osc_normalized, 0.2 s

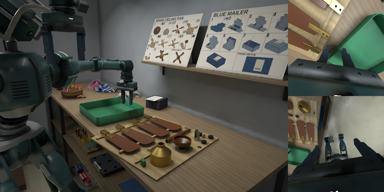R 405 -99 423, 0 0 -100, 0 -100 0, 110. L 309 440 129, 0 1 -100, -100 5 0, 38. Base. Camera 847 -564 477, -38 88 -26, 92 40 1

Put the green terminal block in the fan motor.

[0.000, 0.000, 0.000, 0.000, 0.000, 0.000, -1.00, 0.200, -0.281, -0.001, 0.001, -0.006, -0.122, 0.32, 0.000, 0.000, 0.000]
